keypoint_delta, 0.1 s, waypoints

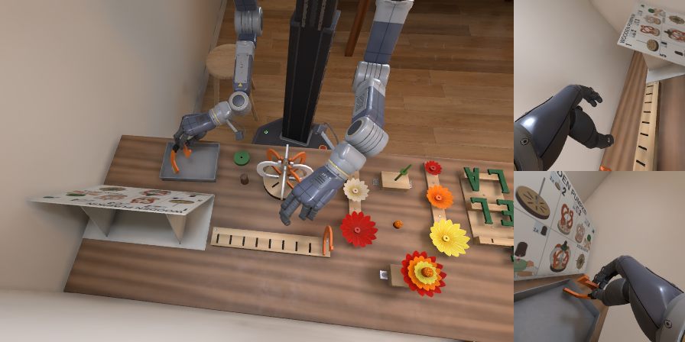R -279 797 487, -62 76 -21, -67 -65 -36, 1, tips 15 39 125, 24 55 126, 6 56 125, -10 43 56, -22 41 51. L 79 664 204, -18 92 -36, 80 35 49, 69, tips 15 -5 125, 24 -89 126, 6 -89 126, -10 -40 66, -22 -39 60. Base. Camera 908, -3 90 43, 100 4 0

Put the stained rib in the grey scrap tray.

R515521508497497498503503501t502512496i498494498m500494497r500500500l501499501 L500500501503502501496498497t500500500i500500500m500500500r500500500l500499498 B500500500
